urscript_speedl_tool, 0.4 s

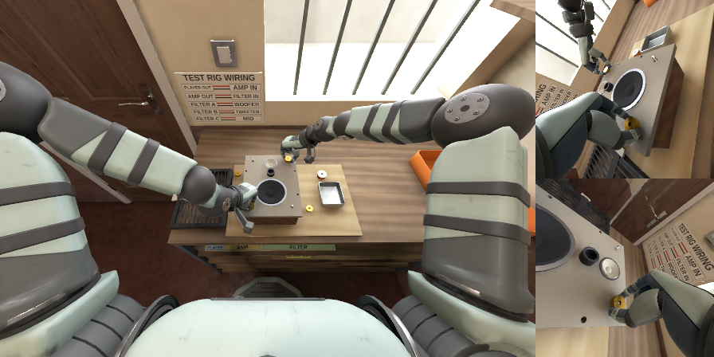R 78 511 447, 0 100 1, -83 0 55, 10, tips 14 24 104, 12 55 105, 6 37 53, -8 35 48. L -56 511 253, -1 100 0, -50 -1 -87, 10, tips 13 -24 104, 13 -55 105, 6 -37 53, -8 -35 48. Base. Head 0 55. Camera 635, 0 82 57, 100 0 0

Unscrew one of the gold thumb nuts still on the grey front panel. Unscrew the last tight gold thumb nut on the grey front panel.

speedl(in_tool([0.000, -0.002, 0.000, 0.00, 0.00, -1.53]), a=5) # right
rq_move(255) # right
set_thumb([0.000, 0.000, 0.000]) # right
set_index([0.000, 0.000, 0.000]) # right
set_middle([0.000, 0.000, 0.000]) # right
set_ring([0.000, 0.002, -0.002]) # right
speedl(in_tool([0.003, -0.003, -0.005, 0.00, 0.00, -1.52]), a=5) # left
rq_move(255) # left
set_thumb([0.000, 0.000, 0.000]) # left
set_index([0.000, 0.000, 0.000]) # left
set_middle([0.000, -0.003, -0.002]) # left
set_ring([0.000, -0.002, -0.002]) # left
set_base([0.000, 0.000, 0.000])
set_head([0.00, 0.00])
